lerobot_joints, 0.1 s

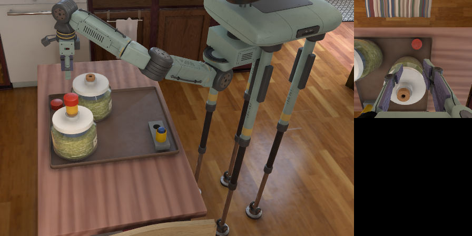R joints -15 115 79 57 -105 -110 149, 807 -171 188, 5 -2 -100, -27 -96 0, 48. Torso joints 590. Base. Camera 1155 1118 1060, -43 -64 -64, -86 50 9
{"j1.pos": -15.1, "j2.pos": 115.1, "j3.pos": 78.6, "j4.pos": 56.5, "j5.pos": -104.7, "j6.pos": -110.0, "j7.pos": 148.8, "grip.pos": 40, "t1.pos": 589.6, "forward.pos": 0.0, "left.pos": 0.0, "turn_left.pos": 0.0}

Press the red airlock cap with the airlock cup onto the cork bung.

{"j1.pos": -12.0, "j2.pos": 111.6, "j3.pos": 80.5, "j4.pos": 54.2, "j5.pos": -100.1, "j6.pos": -105.1, "j7.pos": 151.1, "grip.pos": 53, "t1.pos": 589.5, "forward.pos": -0.1, "left.pos": 0.1, "turn_left.pos": 0.0}
